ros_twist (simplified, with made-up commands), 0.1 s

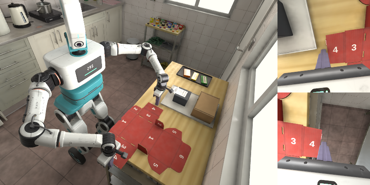R 515 -268 16, 0 0 -100, 1 -100 0, 0. L 508 308 16, 0 0 -100, 1 -100 0, 0. Base. Camera 782 -527 932, -35 64 -69, 84 54 8

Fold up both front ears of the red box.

right_twist: {linear: {x: 0.001, y: 0.024, z: -0.002}, angular: {x: 0.00, y: 0.00, z: 0.00}}
right_gripper: {position: 0.000}
left_twist: {linear: {x: 0.001, y: -0.030, z: -0.003}, angular: {x: 0.00, y: 0.00, z: 0.00}}
left_gripper: {position: 0.000}
cmd_vel: {linear: {x: 0.000, y: 0.000}, angular: {z: 0.00}}
